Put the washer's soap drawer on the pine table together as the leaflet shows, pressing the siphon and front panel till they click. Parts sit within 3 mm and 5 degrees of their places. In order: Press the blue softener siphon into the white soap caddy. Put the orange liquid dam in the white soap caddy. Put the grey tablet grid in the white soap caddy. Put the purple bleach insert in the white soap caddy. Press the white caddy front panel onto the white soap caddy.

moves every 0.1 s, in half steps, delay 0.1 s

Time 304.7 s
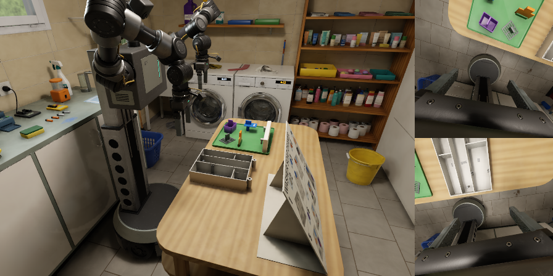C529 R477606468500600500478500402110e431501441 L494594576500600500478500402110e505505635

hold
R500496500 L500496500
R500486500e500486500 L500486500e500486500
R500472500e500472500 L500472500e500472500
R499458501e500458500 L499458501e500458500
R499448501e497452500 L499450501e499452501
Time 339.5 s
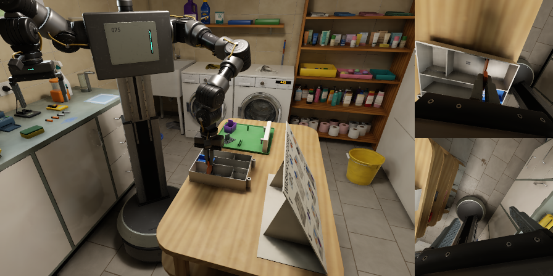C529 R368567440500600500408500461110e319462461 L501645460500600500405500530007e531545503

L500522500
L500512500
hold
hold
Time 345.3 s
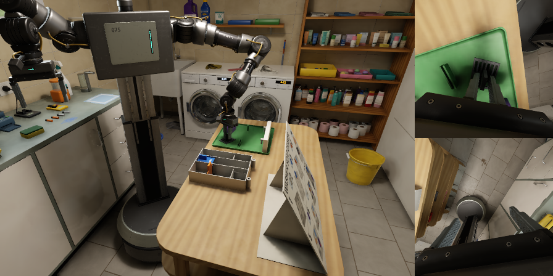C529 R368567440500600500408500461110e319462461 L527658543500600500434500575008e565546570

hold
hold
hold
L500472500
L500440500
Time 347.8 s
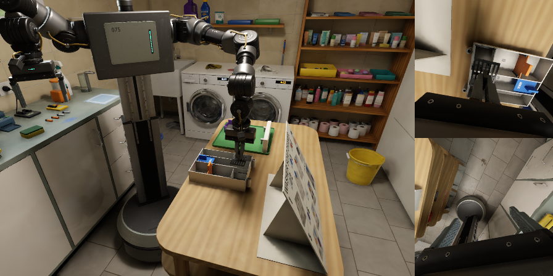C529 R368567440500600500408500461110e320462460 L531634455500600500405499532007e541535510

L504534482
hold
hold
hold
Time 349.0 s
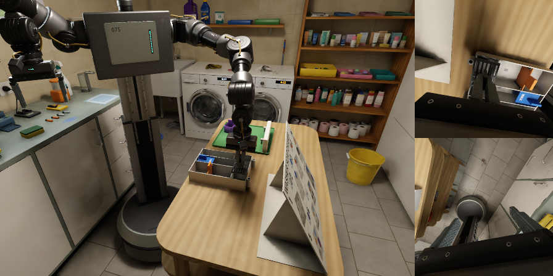C529 R368567440500600500408500461110e319462460 L532639451500600500405500530007e534540504

L497528503501500501500
L497534503
L500528500
L499522501
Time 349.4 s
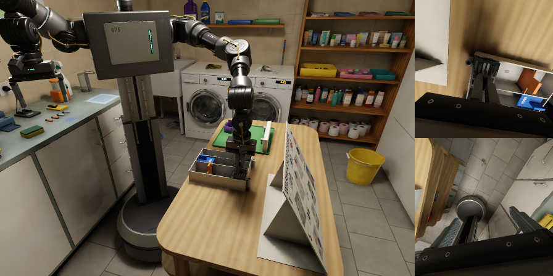C529 R368567440500600500408500461110e319462460 L531644451500600501405499530007e532544503

L499518501
L500508500
hold
hold
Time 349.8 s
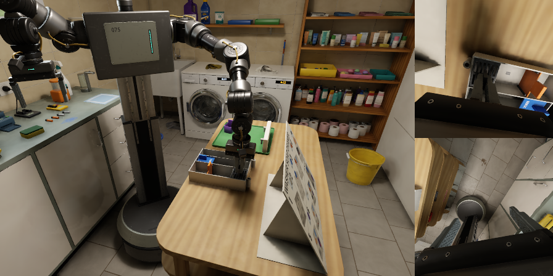C529 R368567440500600500408500461110e319462460 L531647451500600500405500530007e531546503

hold
L501510499
L503520500
L501524501
L500518500
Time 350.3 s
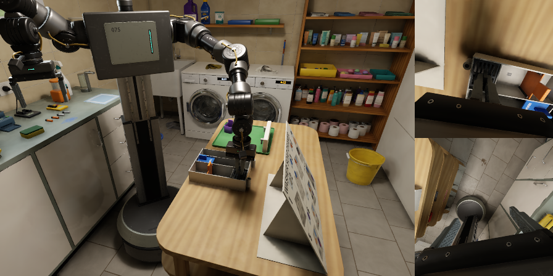C529 R368567440500600500408500461110e319462460 L532650451500600500405499530007e529548503

hold
hold
hold
hold
L500506500500500500517
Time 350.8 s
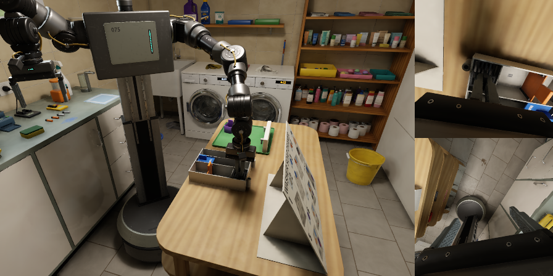C529 R368567440500600500408500461110e319462460 L532650451500600501405500530007e529548502

hold
hold
hold
hold
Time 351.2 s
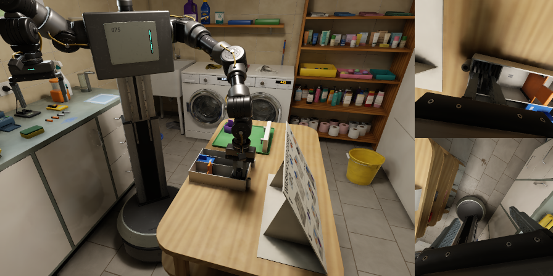C529 R368567440500600500408500461110e319462460 L532651451500600501405500530024e528549502

hold
hold
L500472500
L500444503500498500500
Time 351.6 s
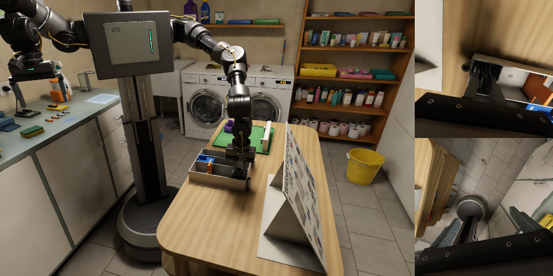C529 R368567440500600500408500461110e319462460 L532650451500600501405500530024e529548503

L503422517500494500500
L499426541500488500500e565442545
L500446572499478501500e578458563
L501474598500468500503e580480585
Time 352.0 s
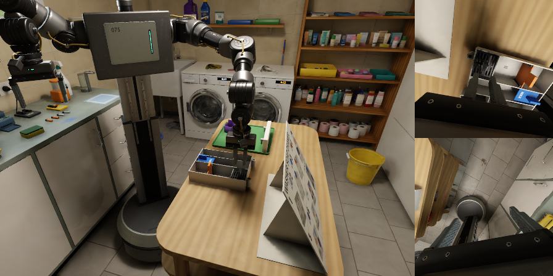C529 R368567440500600500408500461110e319462460 L532636457500600500403501523024e541538510

L501494615501462501500e574500590
L501502617501462501500e567502595
L501502617501462501500
L500502619501464501500
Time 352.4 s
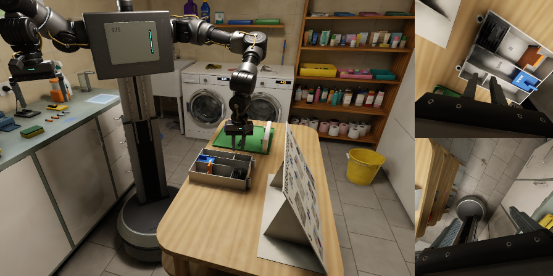C529 R368567440500600500408500461110e319462460 L532636477500600500400500501027e552538524

L500500619501462501500
L500500616500464500500
L500502616500462500500
L500500616501464501503e530496596
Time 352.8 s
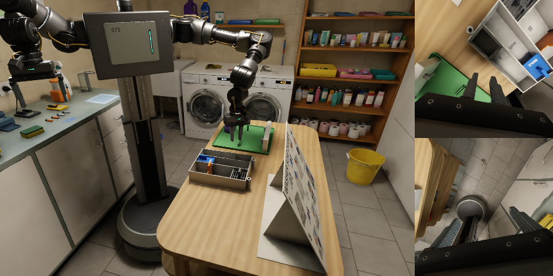C529 R368567440500600500408500461110e319462461 L532636502501600500404501473027e562539546

L501500617501462501500e526492597
L500500616501464501500e521494600
L500500616500462500500e515494603
L501500617500462500500
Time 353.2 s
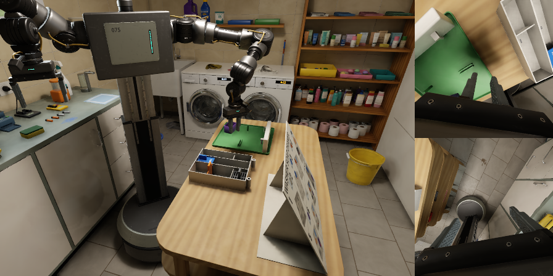C529 R368567440500600500408500461110e319462461 L533636524500600500413500450030e567538566

L501500617500462500500
L501500617501464501500
L500500616500464500500
L500500616500464500503
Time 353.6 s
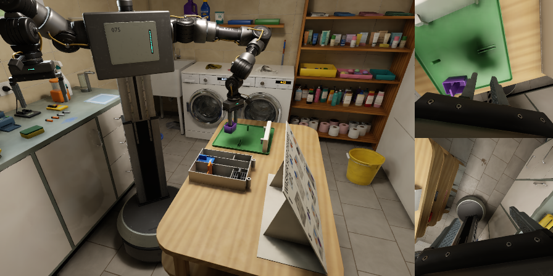C529 R368567440500600500408500461110e319462460 L533636547500600500428500430030e567535588

L500500616500462500500
L500502610500464500500
L501510589500472500500
L500516561500482500500
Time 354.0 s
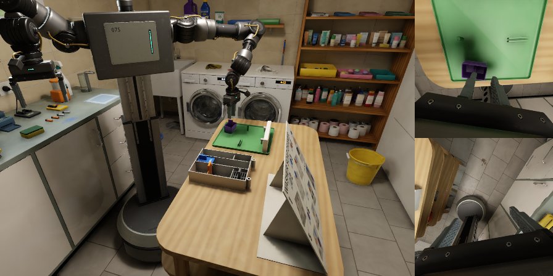C529 R368567440500600500408500461110e319462460 L533636567500600500446500416033e562529608

L501514531500490500500
hold
hold
L500500500
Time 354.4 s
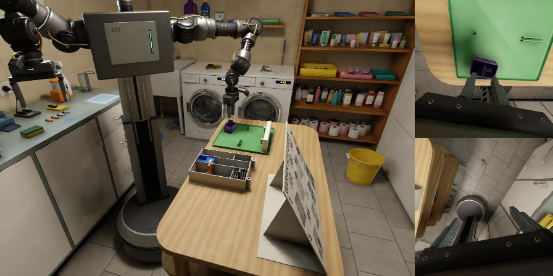C529 R368567440500600500408500461110e319462460 L533638571500600500450500413033e561528611

hold
hold
hold
hold
L499520499
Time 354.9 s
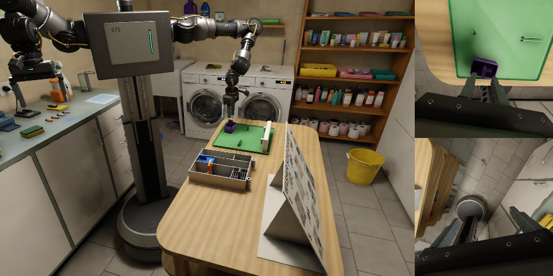C529 R368567440500600500408500461110e319462460 L533638571500600500450500413033e561528611

L499538499501500501500
L499550501
L500548500
L500538500
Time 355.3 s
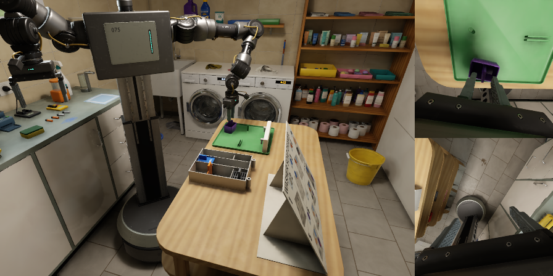C529 R368567440500600500408500461110e319462461 L533645571500600501450500413033e563532606

L500528500
hold
hold
L500500500
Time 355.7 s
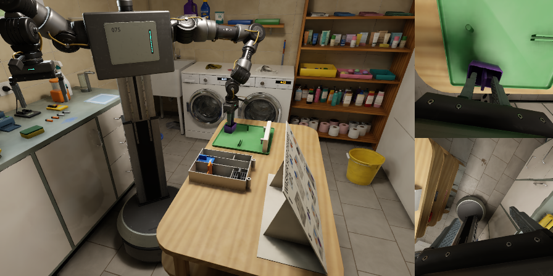C529 R368567440500600500408500461110e319462460 L533650571500600501450500413033e563534604

L500500500500500500467
hold
hold
hold
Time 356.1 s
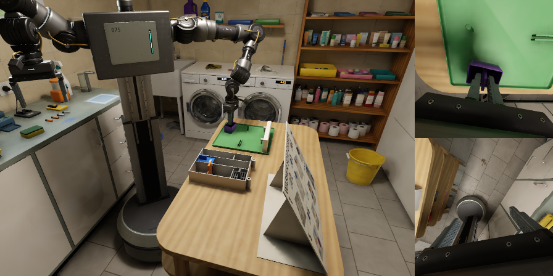C529 R368567440500600500408500461110e319462460 L533650571500600501450500413006e563534604

hold
hold
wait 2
L500472500
L500442500
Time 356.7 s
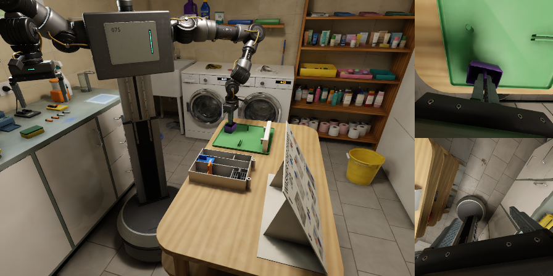C529 R368567440500600500408500461110e319462461 L533649571500600501450500413005e563534605

L500416497
L498408496500502500500
L501410476500512500500
L503422453500522500500
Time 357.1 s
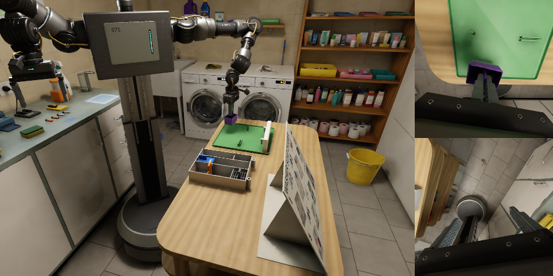C529 R368567440500600500408500461110e320462460 L533632570500600500448500415005e561526613

L505448425500530500500
L508474411500536500500
L508492402500540500500e529526400
L506498401501542499500
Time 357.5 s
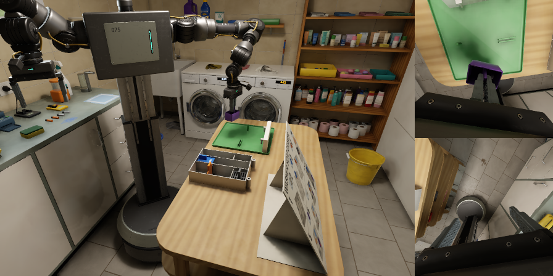C529 R368567440500600500408500461110e319462461 L534625557499600500433499426005e563528605

L505498402501542499500
L505500405500540500500
L506500404500540500500
L508500405500540500500
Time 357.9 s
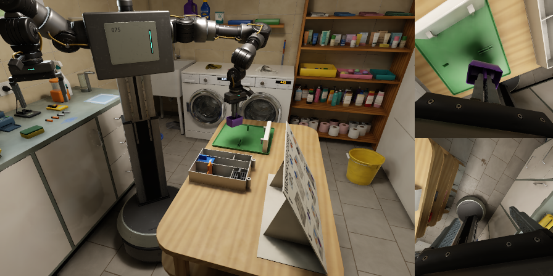C529 R368567440500600500408500461110e320462460 L535625536500600500413500450005e568533581

L508500405499540499500
L506500404499540499500e497502414
L505498405499540499500e492494410
L505498405500542500500e491482411
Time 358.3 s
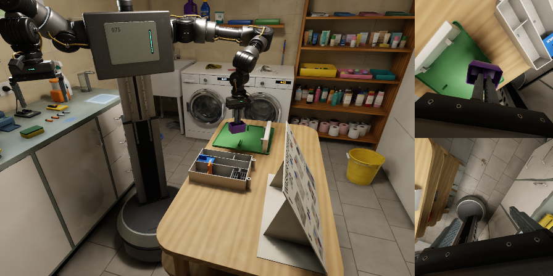C529 R368567440500600500408500461110e319462460 L537625517500600500403500475005e567534564

L506498406500540500500e487484415
L508498402500540500500
L508500405499540499500
L506500404499542499500
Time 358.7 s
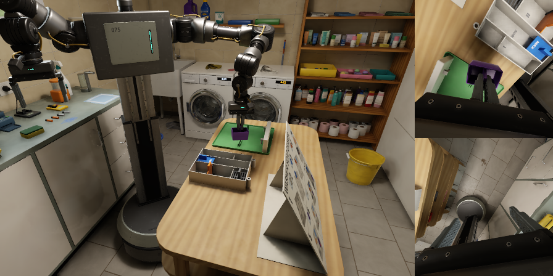C529 R368567440500600500408500461110e319462461 L538625499500600500400500502005e564532547

L506502406499540499500
L506508409500538500500
L504526432500528500500
L503538459499518499500
